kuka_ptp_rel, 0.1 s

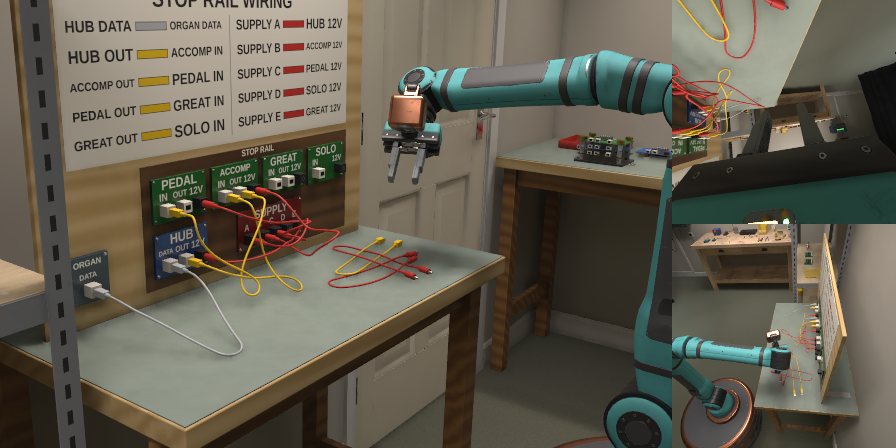R joints 34 -7 104 47 101 -110, 536 -128 1063, 17 75 -64, -97 23 0, 36. Base. Camera 577 1347 1374, 6 -96 -27, -100 -6 1

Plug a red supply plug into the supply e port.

PTP_REL {A1 -0.53, A2 0.91, A3 0.65, A4 -1.42, A5 1.02, A6 -3.44}
